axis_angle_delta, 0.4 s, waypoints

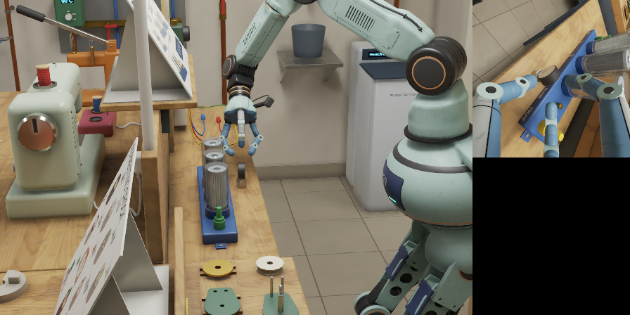R 436 -150 66, 6 76 -65, 88 27 39, 44, tips 0 -30 147, 26 15 147, -26 15 147. Base. Camera 603 1614 747, -8 -92 -37, -100 9 -2

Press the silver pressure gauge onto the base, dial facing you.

position: 0.2 0.7 -0.7; rotation: 0.58 0.32 0.75 0.8; thumb: 0.0 0.0 0.0; index: 0.0 0.0 0.0; middle: 0.0 0.0 0.0
base: 0.0 0.0 0.0
